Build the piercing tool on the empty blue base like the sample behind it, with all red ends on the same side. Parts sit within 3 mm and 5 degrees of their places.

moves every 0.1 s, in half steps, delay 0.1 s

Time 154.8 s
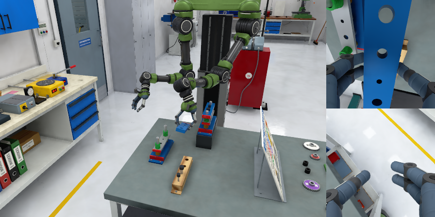C526 R455694649454582466440500580033t500475645i512524647m488525647e549653717 L532678558475593473594516469043t500530644i512470646m488471646e594628635

B552524501
B553526501
B554526500
B554526500
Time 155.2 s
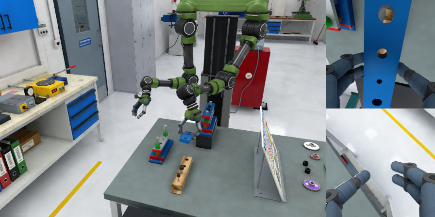C526 R458694624454582466440500580033t500475645i512524647m488525647e553653692 L535678533475593473594516469043t500530644i512470646m488471646e598628610

B552525500
B548523500
B543520500
B537518500
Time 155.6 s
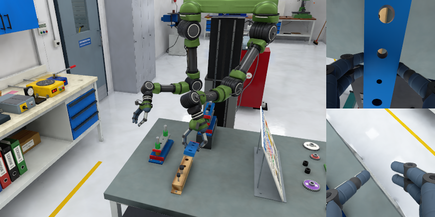C526 R461694598454582466440499580033t500475645i512524647m488525647e556653667 L539678507475593474594516469043t500530644i512470646m488471646e601628585

B530514500
B522511500
B514507500
hold
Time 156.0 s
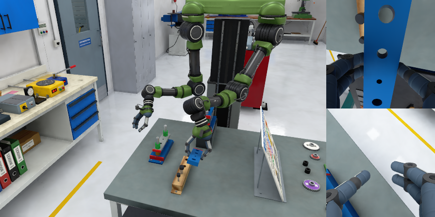C526 R463694583454582466440499580033t500475645i512524647m488525647e558653652 L541678492475593474594516469043t500530644i512470646m488471646e603628570

hold
hold
hold
hold
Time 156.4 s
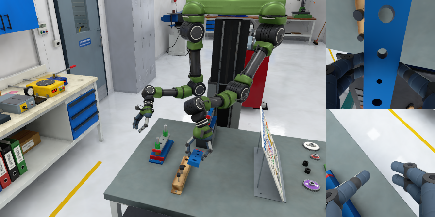C526 R464693583454582466440500580033t500475645i512524647m488525647e559653650 L541678491475593473594516469043t500530644i512470646m488471646e604628569

hold
hold
hold
hold
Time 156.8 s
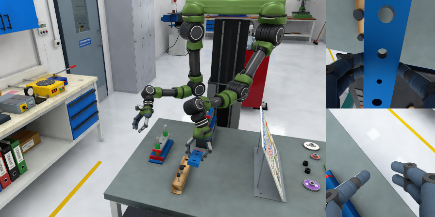C526 R463694582454582466440499580033t500475645i512524647m488525647e558653650 L541678491475593474594516469043t500530644i512470646m488471646e603628568

hold
hold
hold
hold
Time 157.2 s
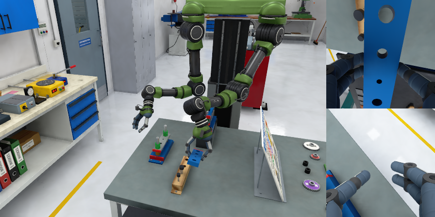C526 R464694582454582466440500580033t500475645i512524647m488525647e558653650 L541678491475593473594516469043t500530644i512470646m488471646e603628569

R485496487 L499492506502492504500
R466496473 L493494509505482508500
R444496455 L485496513507472511500
R431496446 L479496514509466513500
